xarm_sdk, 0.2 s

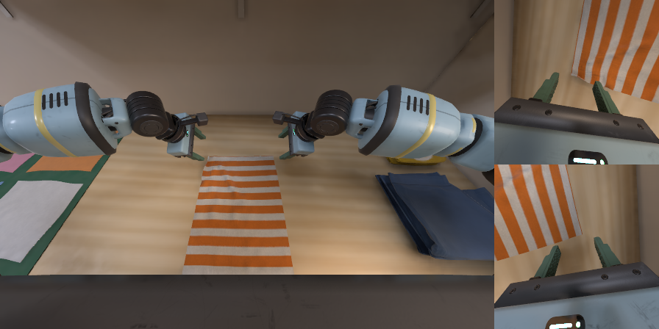R 575 -118 915, 41 28 -87, 91 0 42, 64. L 573 152 911, 40 -27 -88, -91 1 -41, 65. Base. Head 0 52. Camera 193 0 1301, 62 0 -78, 0 -100 0
right.set_servo_cartesian([575.5, -118.5, 915.0, 154.1, -14.5, 97.0])
right.set_gripper_position(498)
left.set_servo_cartesian([573.4, 152.3, 911.5, -154.8, -14.1, -96.9])
left.set_gripper_position(501)
base.move(0.0, 0.0, 0.0)
head.move(0.0, 51.5)

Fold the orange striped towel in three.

right.set_servo_cartesian([573.5, -118.4, 916.3, 154.0, -14.5, 97.1])
left.set_servo_cartesian([571.2, 152.6, 912.8, -154.6, -14.1, -97.0])
base.move(-21.4, 2.1, 0.0)
